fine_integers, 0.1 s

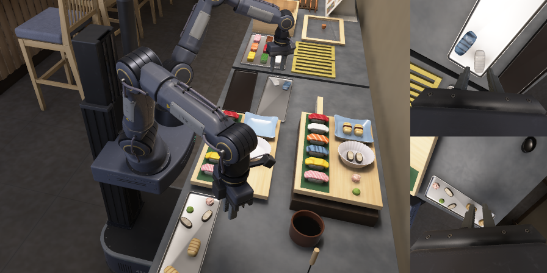R 412 -460 1031, 1 0 -100, 64 -77 0, 16. L 451 461 930, 0 0 -100, -88 -47 0, 37. Base. Camera 477 -1025 1753, -17 74 -65, 97 25 2
41189,-45984,103143,29513,10745,104,1554,45136,46063,92995,26939,-16122,18,3677,0,0,0

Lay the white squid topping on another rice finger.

41201,-45978,103139,29521,10748,108,1554,45105,46048,92303,27041,-15942,10,3677,3,3,0
